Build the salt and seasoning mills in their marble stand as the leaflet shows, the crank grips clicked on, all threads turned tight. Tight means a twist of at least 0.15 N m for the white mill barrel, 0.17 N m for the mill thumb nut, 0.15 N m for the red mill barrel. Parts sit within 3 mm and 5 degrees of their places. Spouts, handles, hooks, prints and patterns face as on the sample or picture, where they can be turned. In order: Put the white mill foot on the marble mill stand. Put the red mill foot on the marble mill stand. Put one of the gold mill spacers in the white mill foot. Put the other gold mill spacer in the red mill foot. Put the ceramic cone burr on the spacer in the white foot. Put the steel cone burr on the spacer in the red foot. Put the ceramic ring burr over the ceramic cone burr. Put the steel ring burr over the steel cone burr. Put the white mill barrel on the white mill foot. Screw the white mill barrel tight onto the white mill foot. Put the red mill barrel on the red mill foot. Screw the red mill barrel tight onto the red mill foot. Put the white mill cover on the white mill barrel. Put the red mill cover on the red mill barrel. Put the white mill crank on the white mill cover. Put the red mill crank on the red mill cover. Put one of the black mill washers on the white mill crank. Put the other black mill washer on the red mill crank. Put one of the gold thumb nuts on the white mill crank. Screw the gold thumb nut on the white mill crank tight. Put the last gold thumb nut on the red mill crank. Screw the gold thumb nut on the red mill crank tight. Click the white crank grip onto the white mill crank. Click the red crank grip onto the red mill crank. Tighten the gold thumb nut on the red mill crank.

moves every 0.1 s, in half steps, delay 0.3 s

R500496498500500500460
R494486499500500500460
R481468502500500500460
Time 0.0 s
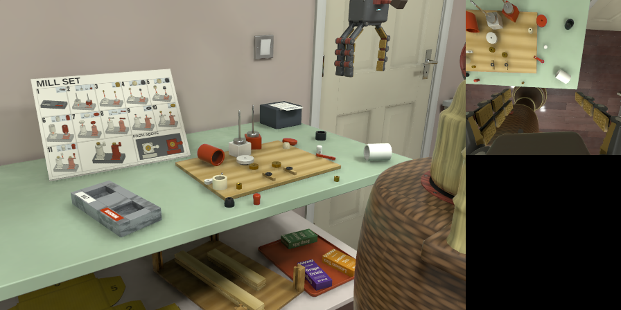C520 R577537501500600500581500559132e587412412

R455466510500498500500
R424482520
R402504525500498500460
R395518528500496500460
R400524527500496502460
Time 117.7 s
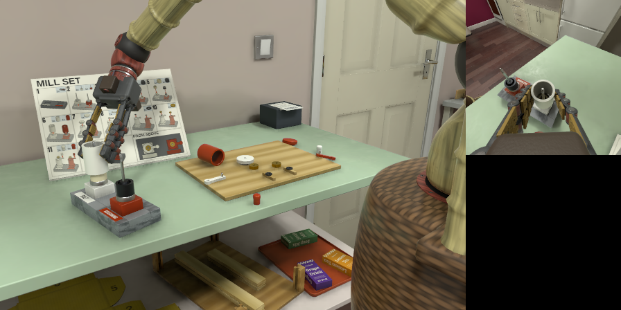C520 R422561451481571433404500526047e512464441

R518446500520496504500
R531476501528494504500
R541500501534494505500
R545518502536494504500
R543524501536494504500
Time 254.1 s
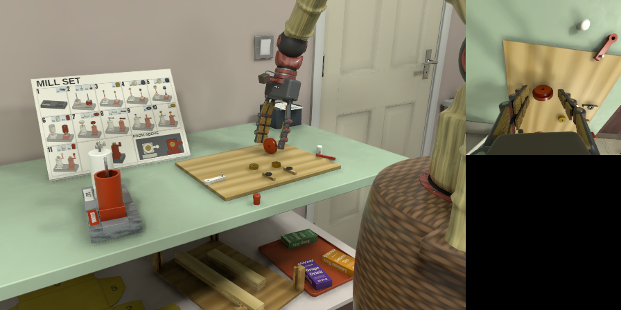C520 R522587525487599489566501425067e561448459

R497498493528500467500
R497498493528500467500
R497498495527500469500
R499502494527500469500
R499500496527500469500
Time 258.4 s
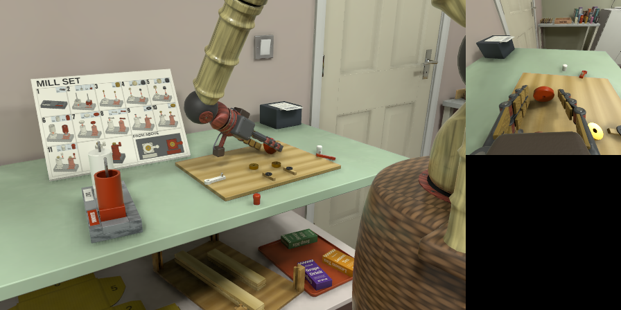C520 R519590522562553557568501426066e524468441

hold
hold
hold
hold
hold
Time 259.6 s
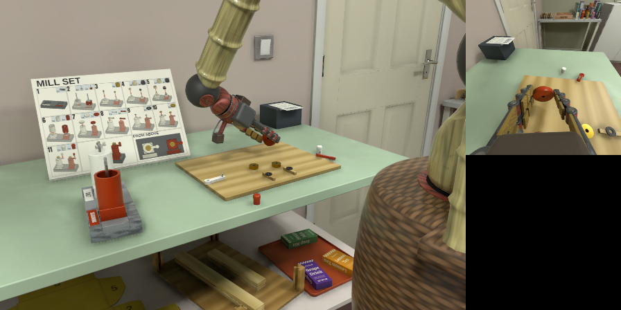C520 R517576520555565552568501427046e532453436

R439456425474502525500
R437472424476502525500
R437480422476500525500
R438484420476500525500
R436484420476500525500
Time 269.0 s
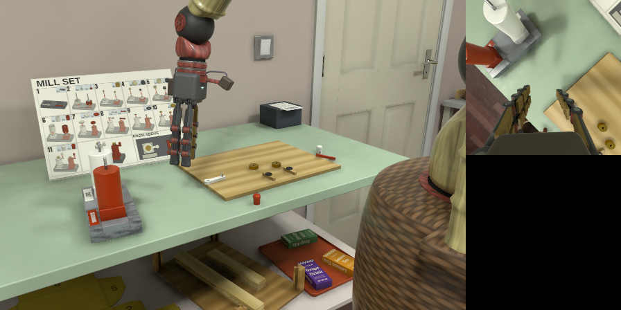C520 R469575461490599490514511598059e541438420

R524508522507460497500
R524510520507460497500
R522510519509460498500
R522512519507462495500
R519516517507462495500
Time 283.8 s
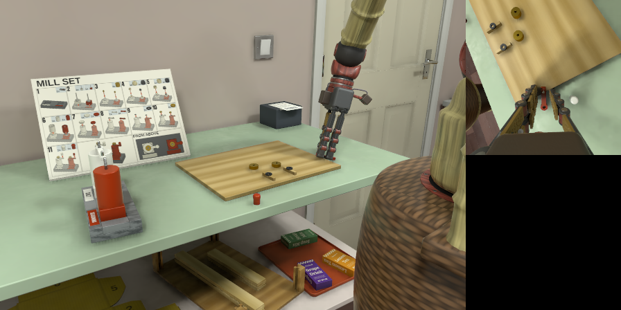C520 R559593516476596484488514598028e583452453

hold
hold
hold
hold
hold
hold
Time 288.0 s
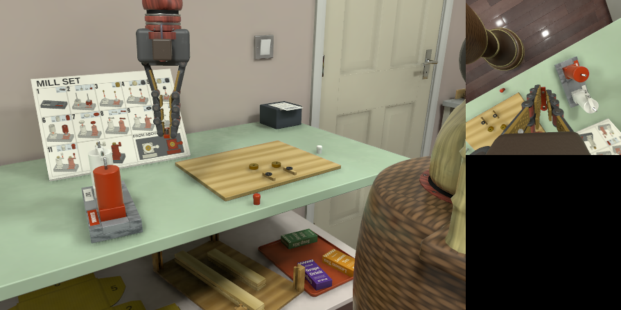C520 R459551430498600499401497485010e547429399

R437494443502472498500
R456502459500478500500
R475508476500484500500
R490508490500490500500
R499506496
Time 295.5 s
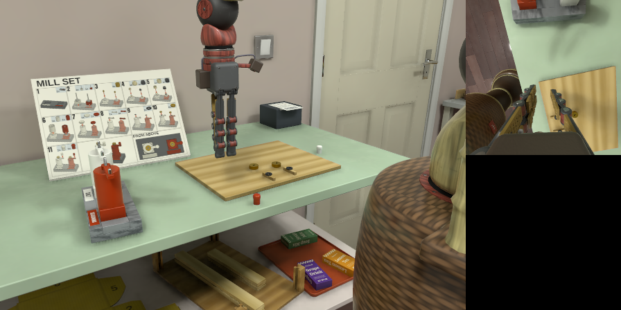C520 R491569456500600500468500595033e556431409

R544510530502538500500
R544508530500538500500
R544508530500536500500
R544508532500536498500
R544510532500538498500
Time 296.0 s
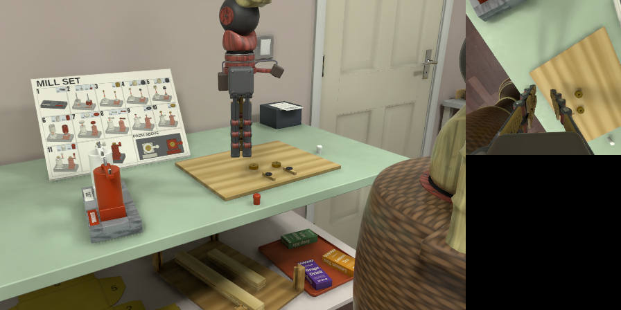C520 R502572465499600500505500600033e559431412

R544510532500538500500
R544510530500540500500
R546508531502540500500
R546508533502538498500
R546510533500538498500
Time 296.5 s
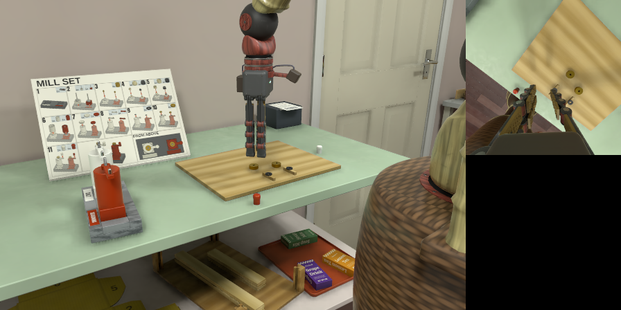C520 R513575474500600500538500593033e562432416

R544510532500540500500
R544510532500540500500
R546510531500538500500
R544512530500538500500
R537518527502536500500
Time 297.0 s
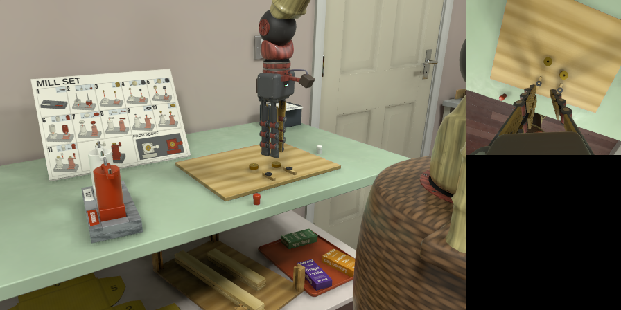C520 R524578482500600500567500574033e565433421

R528522521502532498500
R518520510500522498500
R507512504500514500500
hold
R502498498
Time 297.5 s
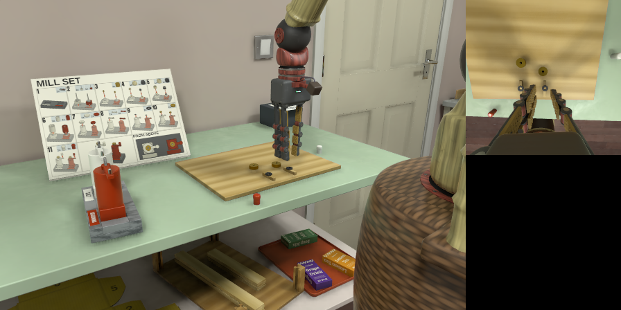C520 R531583488500600500584500555033e566436426

hold
hold
hold
hold
R500498498
hold
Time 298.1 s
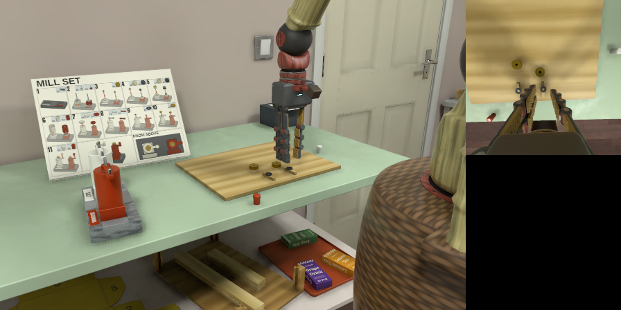C520 R531584488500600500585500552033e566436427

hold
R500496498
hold
hold
R502510500
R502524500500502500500
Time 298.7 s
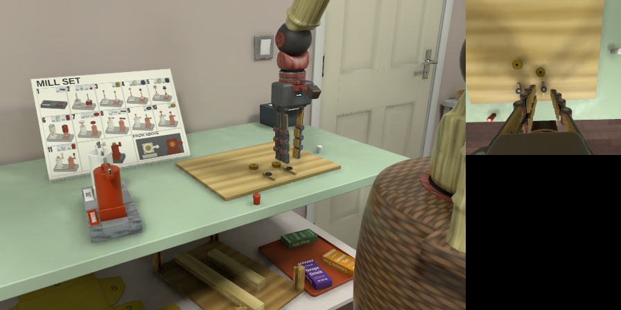C520 R531584487500600500585500552033e566436427

R502530500
R502526500
R502518498
R502512498
R502504498
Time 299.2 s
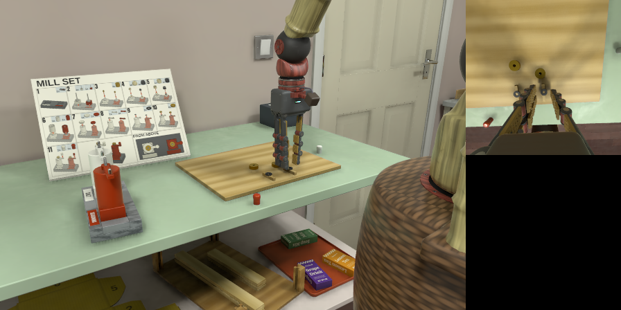C520 R531590488500600500586500552033e564439430

hold
hold
hold
R502496500500500500481
hold
hold
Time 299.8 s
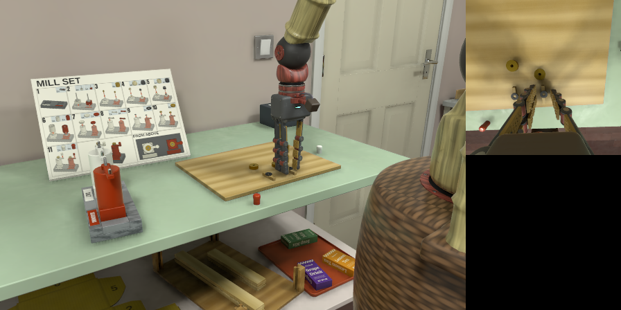C520 R531592488500600500586500552033e564440431

hold
hold
hold
hold
hold
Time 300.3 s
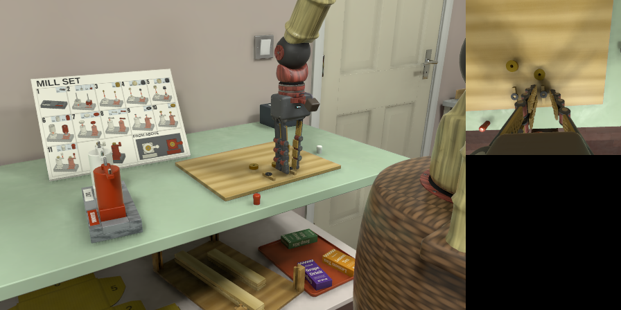C520 R531592488500600500586500552022e564440431

hold
hold
R500472498
R497446497
R489414495502502500500
R478402489500504500500
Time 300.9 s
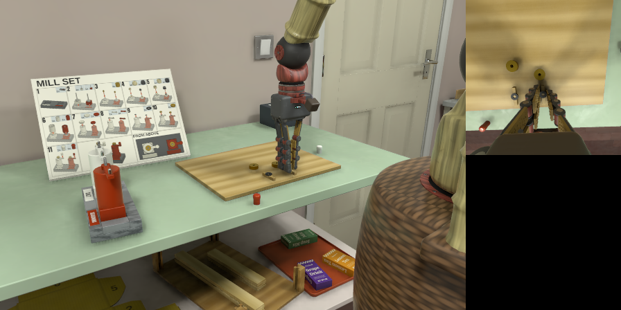C520 R531590488500600500586500552015e564440430

R456400484500504500500
R437414478498504500500
R420436472498504498500
R412452470498504500500
R409468467500504500500
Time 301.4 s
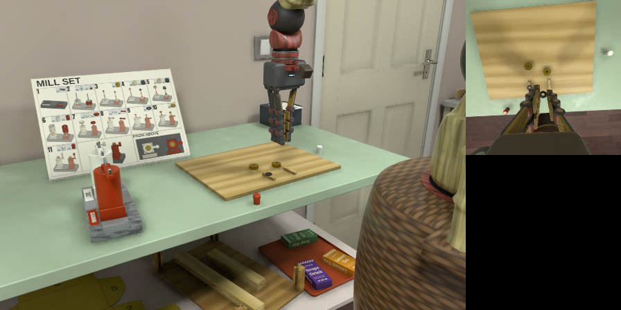C520 R520567484500600501587500549015e567430419

R409478467
R409482467500504502500
R409484467
R411484468498504502500
R411482468
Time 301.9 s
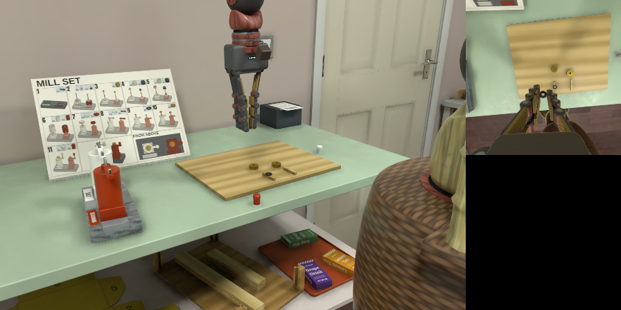C520 R499560477501600501588499547015e558429416

R410482470500504502500
R410482470
R411482468500504502500
R411482468500504502500
R411482468500504502500
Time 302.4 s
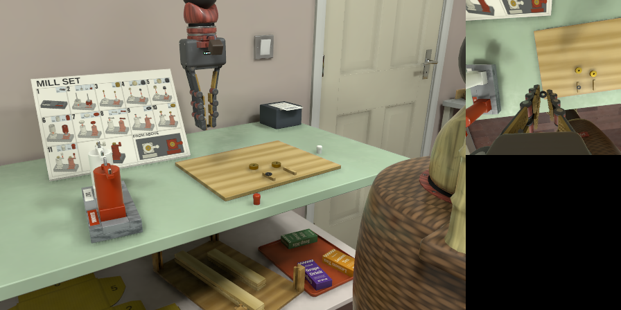C520 R475557469501600500590499544015e547432415

R409482469
R405482466500504502500
R401482466
R401482466500504502500
R405482466500504502500
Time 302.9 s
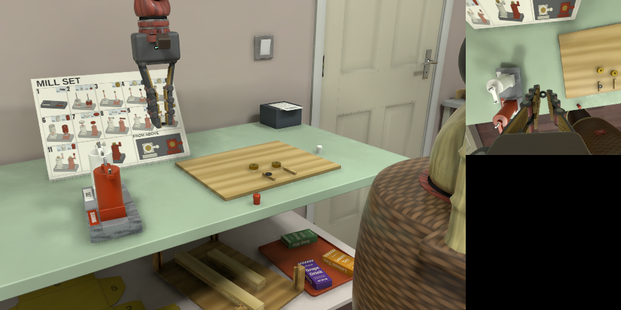C520 R448553459501600500591499540015e534437415

R417486469
R430492474500502502500
R451500483
R468506487500502502500
R487508493
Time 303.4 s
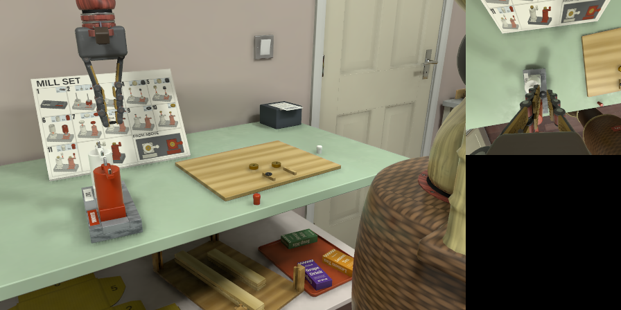C520 R426551452501600500592499538015e519445414

R498504498
hold
R504498501
Re496530499
Re496530499
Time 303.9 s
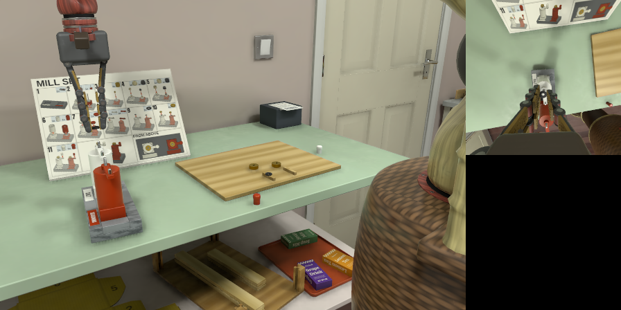C520 R423553451501600500593499538015e516448413

hold
hold
hold
hold
hold
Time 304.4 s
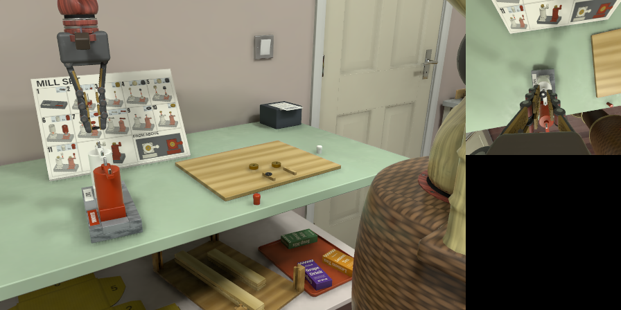C520 R423553451501600500593500538015e516450413

hold
hold
R506494499
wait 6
R507510495
R510524492
R510528492
R505520495
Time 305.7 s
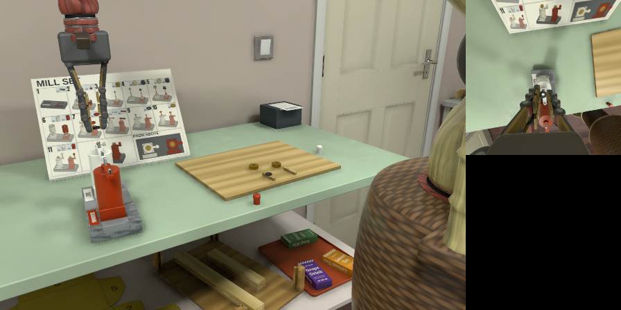C520 R423553451500600500593500538015e516450413

R503518497
R502518498
R502516500
R504514501
hold
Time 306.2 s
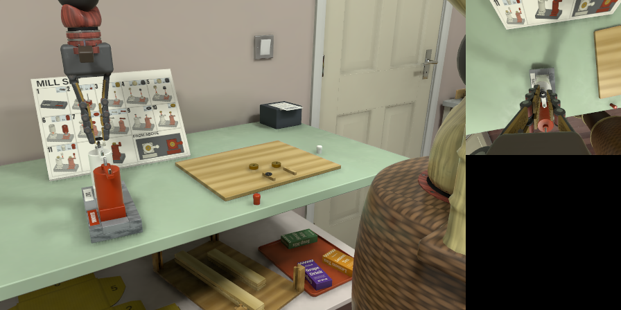C520 R424560449501600500593499538015e516452413

R504500499
hold
hold
R504496499500500500513
hold
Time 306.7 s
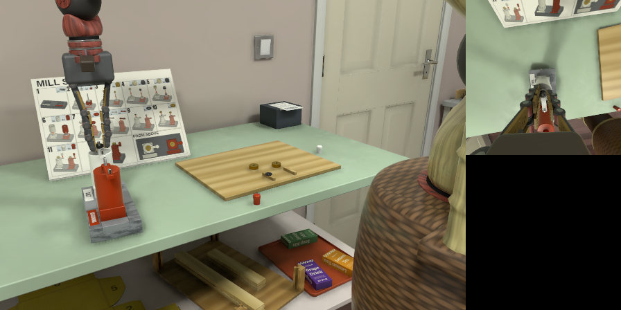C520 R424563450501600500593500538015e515453413

hold
hold
hold
R502496498
hold
hold
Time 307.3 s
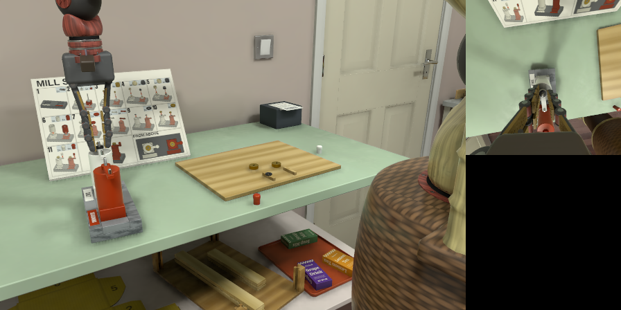C520 R424563450501600500593499538028e515453413

hold
hold
R504472501500500500505
R506448501
R518434504
R539446509500498500500
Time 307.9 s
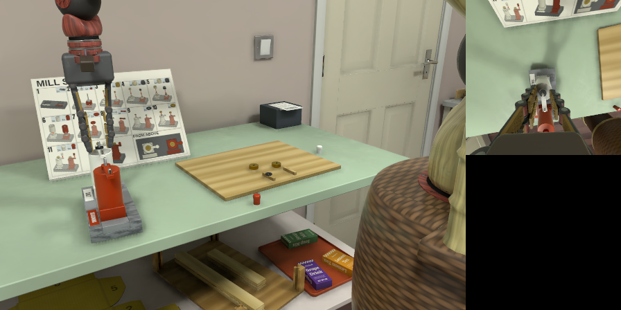C520 R424562449501600500593499538028e515452413

R567472519500496500500
R590498526500496500500
R600518529500496500500
R598524528500496500500
R594528527500496500500
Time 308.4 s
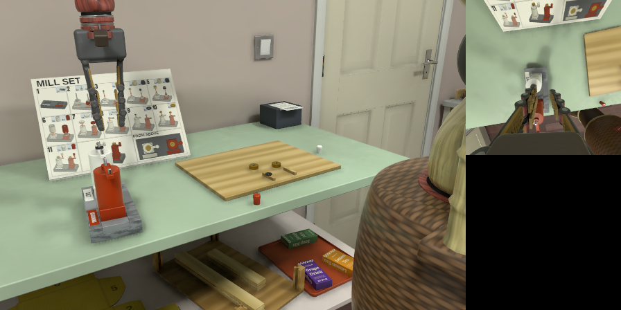C520 R438553454500600500592500540033e525443413

R594530527500496498500
R596530528500496498500
R596528528500494498500
R596528528500494500500
R594528527
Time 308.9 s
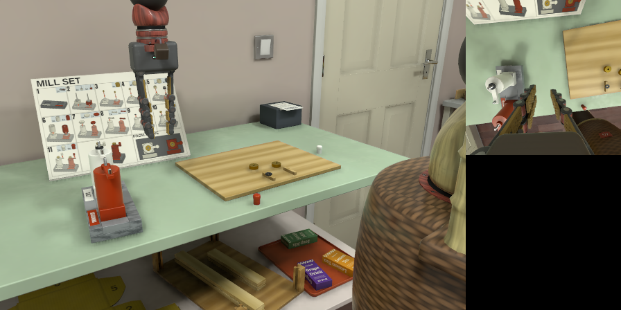C520 R462561461500600500590500543033e538437414

R594530527500496500500
R594530527500496498500
R596530528500496498500
R597530526502496498500
R598528528502494500500
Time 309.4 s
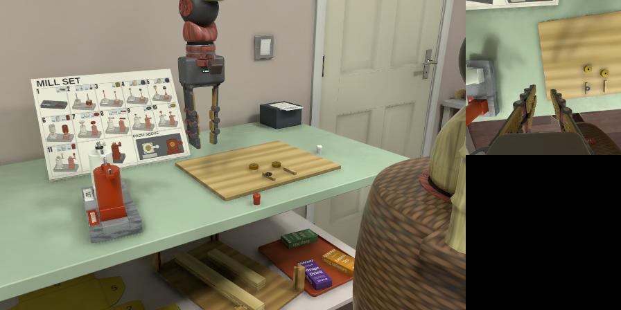C520 R485569469500600500588500547033e549435416

R600530529
R594530527500496500500
R585530523500496498500
R564530518500496498500
R542528514
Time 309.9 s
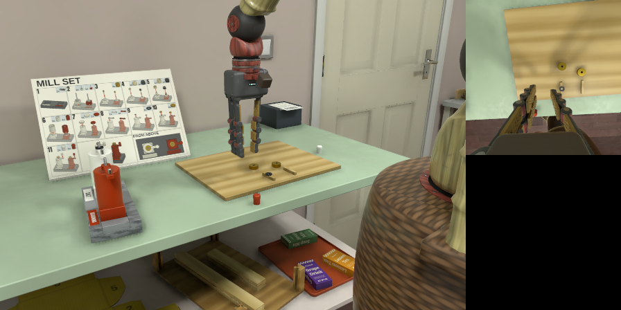C520 R507577475499600500587501550033e559434419

R523524505500498498500
R510512500
R502504498
hold
hold
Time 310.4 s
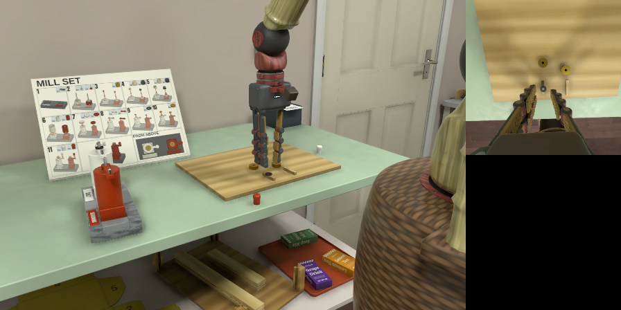C520 R517584478500600500585500552033e560436423

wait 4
R502496500
hold
hold
hold
R502512500
R502524500
R502530500
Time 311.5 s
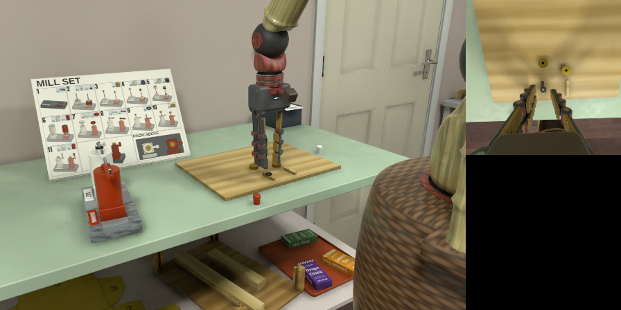C520 R517584478500600500585500552033e560437423

R502524500
R502518500
R502512498
hold
hold
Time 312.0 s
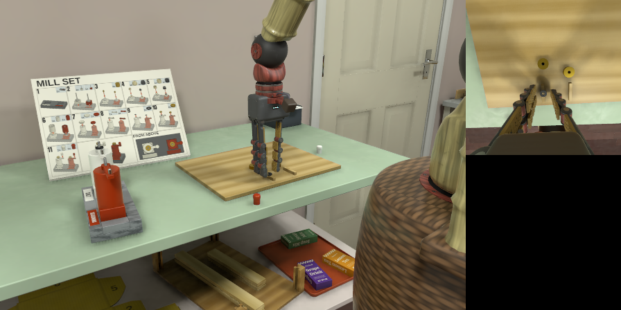C520 R517591479500600500585500552033e558440426

hold
hold
R502498500500500500481
Re507516489
Re507516489
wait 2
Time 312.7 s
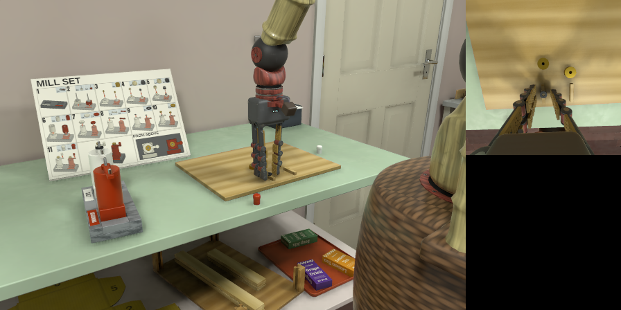C520 R517592479500600500585500552033e557441426

hold
hold
hold
hold
hold
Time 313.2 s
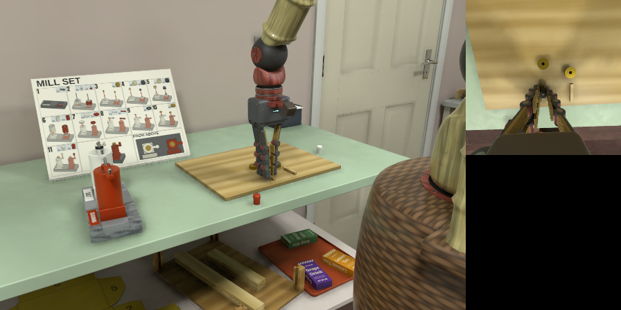C520 R516592479500600500585500552015e558442425

R502470498
R499440496500502502500
R488408491
R478398481500504500500
R457398472
R441414460500504500500
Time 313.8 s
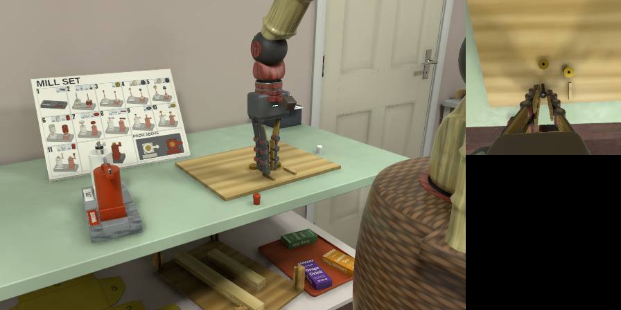C520 R516585478500600500586500551015e561437420

R428436453498504500500e488488471
R424456448498504500500e480496479
R420470445498504500500e470502487
R418476445e465502490
R418480445500504502500e462506494
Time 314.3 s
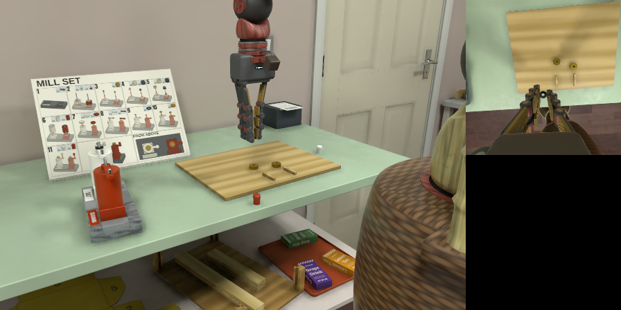C520 R502564469500600501587500549015e562430410

R418480445e461508493
R418478445500504502500e457508490
R418482445e455512492
R418482445498504502500e453512491
R418480445e451514491
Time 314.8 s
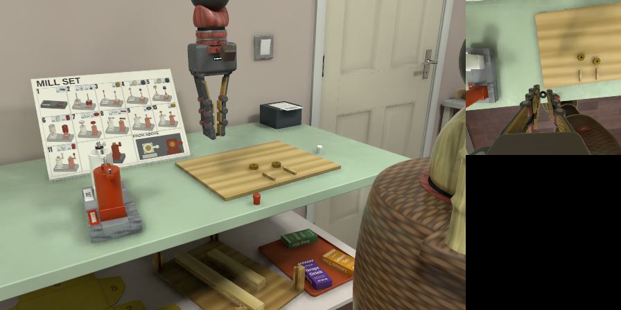C520 R481558455500600501589499546015e553430407

R417478442500504502500e451514489
R415478442e447518488
R411478439500504502500e443522489
R411478441
R418484445500504502500
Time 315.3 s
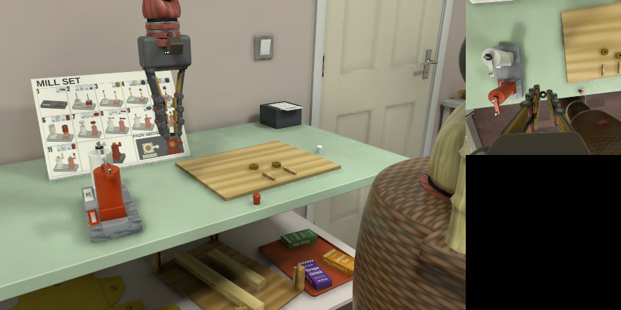C520 R459554441501600501590499543015e542433403

R429488451
R451498464
R468506477500502502500
R486508489
R497504495
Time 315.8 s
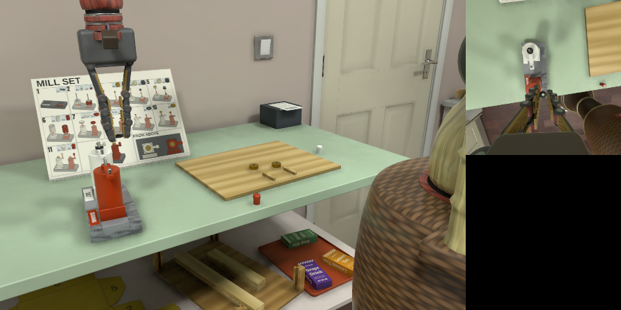C520 R437551426501600501591499540015e530438400

R502500498
hold
hold
hold
hold
